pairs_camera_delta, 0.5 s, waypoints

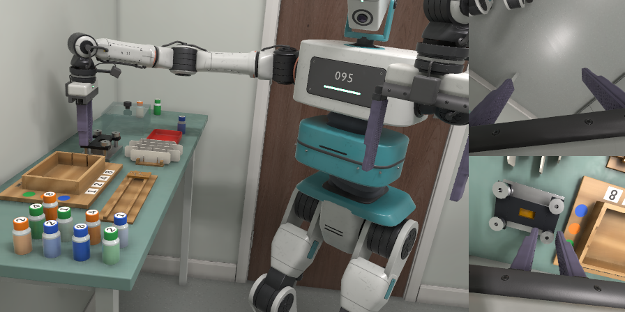R -420 -48 1179, -9 93 35, 6 35 -93, 33. L 276 32 653, -9 94 34, 73 29 -61, 128. Base. Camera 457, 9 -94 -34

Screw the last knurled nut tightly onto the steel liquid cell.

R: position x=+0 y=+0 z=+0 rotation rx=-0.2 ry=+1.4 rz=+0.5 grip=-33 | L: position x=+0 y=+0 z=+0 | base forward=+0 left=+0 turn_left=+0.0
